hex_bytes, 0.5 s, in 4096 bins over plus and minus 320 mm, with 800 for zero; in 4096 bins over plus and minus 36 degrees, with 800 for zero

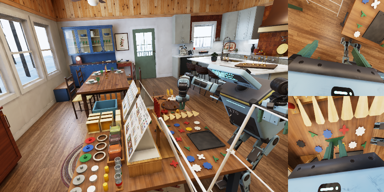R 312 594 1235, 0 100 1, 97 0 25, 16. L 623 441 657, 0 100 0, -31 0 95, 110. Base. Camera 763, -2 35 94, 100 6 0

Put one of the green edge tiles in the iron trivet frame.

57C8579657F6812882E16800800800800800800000800800800
